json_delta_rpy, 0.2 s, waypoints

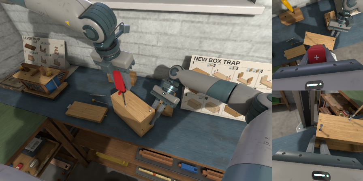R 492 -99 64, -61 35 -71, 49 87 0, 19. L 493 17 275, 24 -4 -97, -16 -99 0, 42. Base. Camera 131 -166 636, 67 24 -70, 30 -95 -4

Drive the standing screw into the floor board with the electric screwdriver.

{"right": {"position": {"x": 0.3, "y": -0.3, "z": 0.4}, "rotation": {"roll": 0.2, "pitch": -0.2, "yaw": 0.0}, "grip": 0.00}, "left": {"position": {"x": 1.9, "y": 0.6, "z": -18.0}, "rotation": {"roll": -0.1, "pitch": 0.1, "yaw": -0.2}, "grip": 0.26}, "base": {"forward": -0.4, "left": -0.5, "turn_left": 0.0}}
